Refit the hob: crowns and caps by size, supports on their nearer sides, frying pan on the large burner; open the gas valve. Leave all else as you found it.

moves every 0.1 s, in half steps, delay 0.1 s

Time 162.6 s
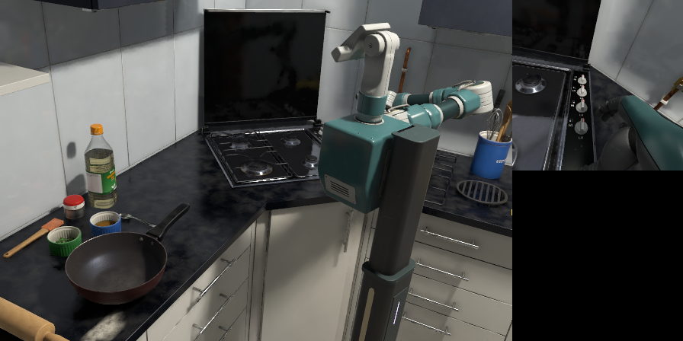C527 R621684705465593509516496599082t515498625i524595625m506595625r490540567l478539560e687616616

B478484427
B480486432
B483488440
B486490449
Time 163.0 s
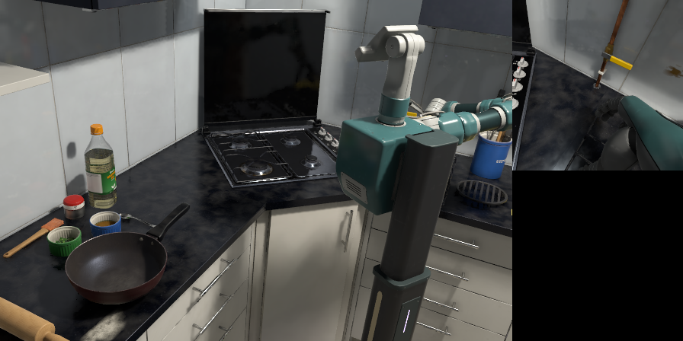C527 R664684692467593516535496593082t515498625i524595625m506595625r490540567l478539560e710616591

B489491459
B492493470
B495496482
hold
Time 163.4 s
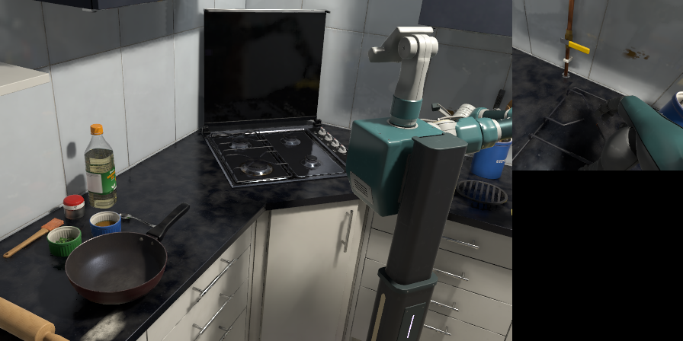C527 R683684683469593520544496590082t515498625i524595625m506595625r490540567l478539560e719616579

hold
hold
hold
hold
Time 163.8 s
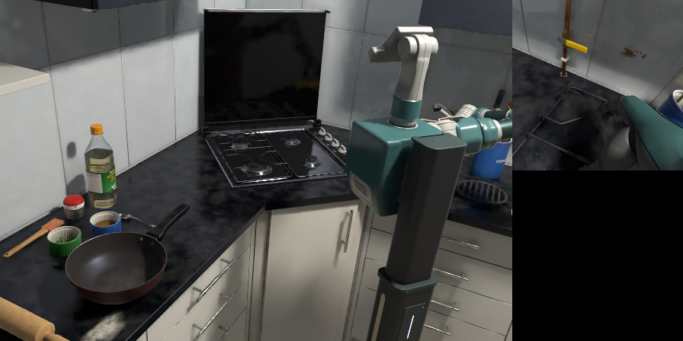C527 R682684684469593519544496590082t515498625i524595625m506595625r490540567l478539560e719616579

hold
hold
hold
R516506496
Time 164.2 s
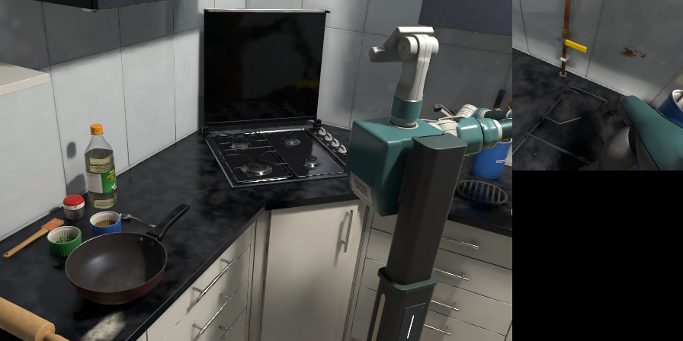C527 R682684683469593519544496590082t515498625i524595625m506595625r490540567l478539560e719616579

R534514496498500500500
R548532494496502501500
R550546494494502501500
R537548493
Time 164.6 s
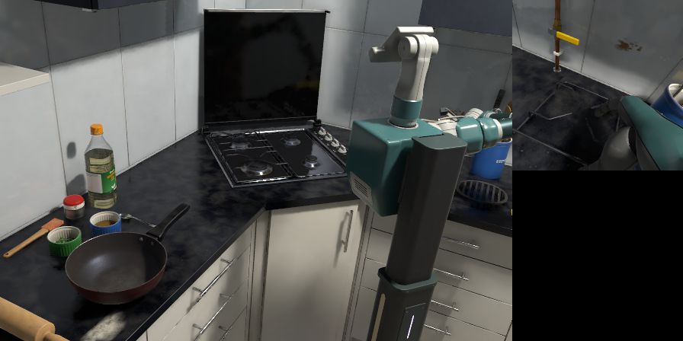C527 R693692682469593517545499589082t515498625i524595625m506595625r490540567l478539560e719614578

R521538495498502500500
R507520496
hold
R498498499500500498500
